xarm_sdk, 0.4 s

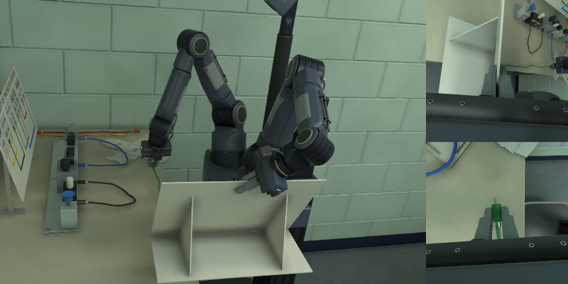R 355 -182 912, 3 -43 -90, -100 -7 0, 14. L 241 488 1202, 56 -43 -71, -3 -87 50, 3. Base. Camera 612 1435 1788, -26 -87 -42, -96 24 10
right.set_servo_cartesian([355.1, -182.2, 911.7, 179.8, -25.4, -85.9])
right.set_gripper_position(105)
left.set_servo_cartesian([240.6, 488.3, 1201.9, 144.9, -29.7, 17.5])
left.set_gripper_position(22)
base.move(0.0, 0.0, 0.0)

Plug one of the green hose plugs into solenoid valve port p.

right.set_servo_cartesian([435.0, -250.6, 957.9, 179.8, -25.7, -85.4])
right.set_gripper_position(1)
left.set_servo_cartesian([240.8, 488.4, 1202.5, 144.7, -29.6, 17.6])
left.set_gripper_position(2)
base.move(0.2, 0.0, 0.0)
